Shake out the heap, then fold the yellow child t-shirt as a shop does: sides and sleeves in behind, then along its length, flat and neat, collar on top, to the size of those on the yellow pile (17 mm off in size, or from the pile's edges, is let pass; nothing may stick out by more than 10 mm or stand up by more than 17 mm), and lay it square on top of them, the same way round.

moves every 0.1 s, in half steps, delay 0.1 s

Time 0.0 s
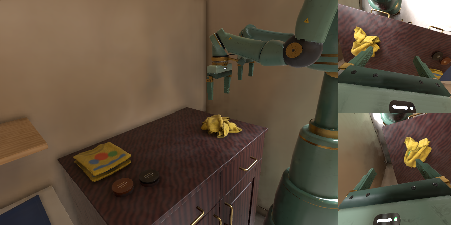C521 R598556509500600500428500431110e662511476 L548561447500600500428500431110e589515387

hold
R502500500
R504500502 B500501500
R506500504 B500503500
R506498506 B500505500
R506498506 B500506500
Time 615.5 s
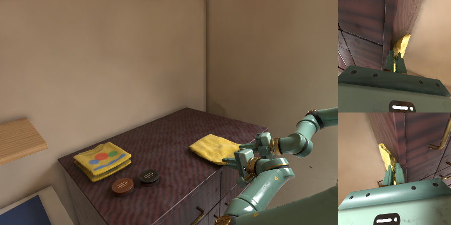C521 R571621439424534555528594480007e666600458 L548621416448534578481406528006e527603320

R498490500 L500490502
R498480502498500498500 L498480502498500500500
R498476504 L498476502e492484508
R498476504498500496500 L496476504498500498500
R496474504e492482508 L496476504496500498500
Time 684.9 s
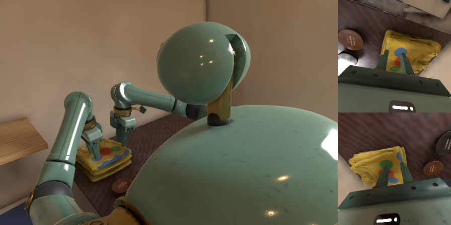C521 R444600425481598503568515428032e522569431 L424600406497598519429484569032e426586335

R504530496 L506528496e498516492
R504528496498500500500 L504528496e500516492
R506526496 L504526496e500516492
R504524496 L504526496e500516492
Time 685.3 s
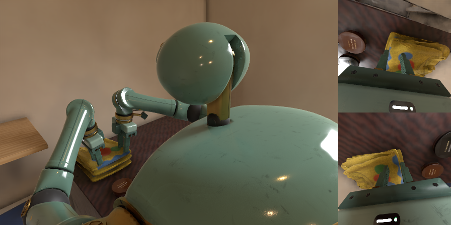C521 R445606424482598501568513428032e523573432 L425606405498598519429486569032e425589332

R502520498 L502520498e498510494
R502514498 L502512498e496502494
R502508498 L502508498e496500494
R502508498 L502508498e496500496
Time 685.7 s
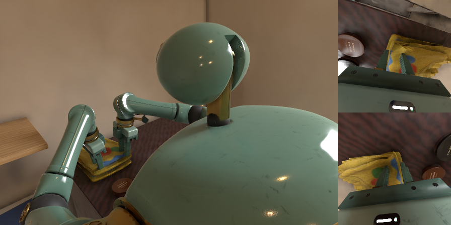C521 R445610424482598501568513428032e524576431 L425610404498598519429486569032e424592331

R500510500 L500510498e494500496
R500510500 L500510500e494498496
hold
hold
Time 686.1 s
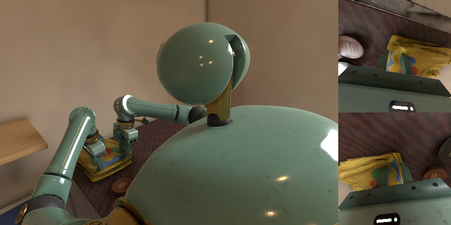C521 R445612424482598501568513428031e524578431 L425612404499598519429486569032e423591330

hold
hold
hold
R500500500500500500497 L500500498500500500497
L500502500
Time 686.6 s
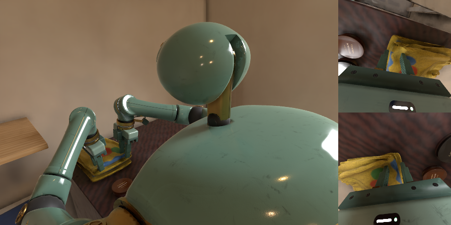C521 R445612424482598502568514428031e524578431 L425612404498598519429486569032e423591330

R500500500500500500497 L500502500500500500497e494492498
R500500500 L500500502e490488498
R500500500500500500497 L498498500500500498497e492488498
R498500502 L498500500e496494500
